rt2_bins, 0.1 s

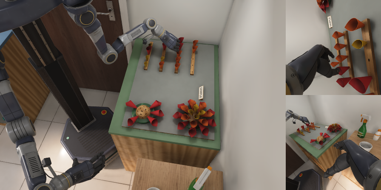R 501 -123 174, -55 42 -72, 52 85 10, 96, tips 15 -12 123, 21 106 124, 4 106 125, -13 107 122, -28 104 102. L 236 681 115, 3 68 -74, -98 15 10, 26, tips 15 -18 124, 15 -75 125, 6 -43 74, -10 -40 66, -22 -39 59. Base. Camera 899 -103 1066, -45 34 -83, 65 76 -5

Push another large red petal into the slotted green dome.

0 128 128 128 128 128 128 0 128 128 128 128 128 128 128 128 128 128 128 128 128 128 128 124 137 124 123 122 129 185 128 128 128 128 128 128 128 128 128 128 128 128 128 128 128 128 128 128
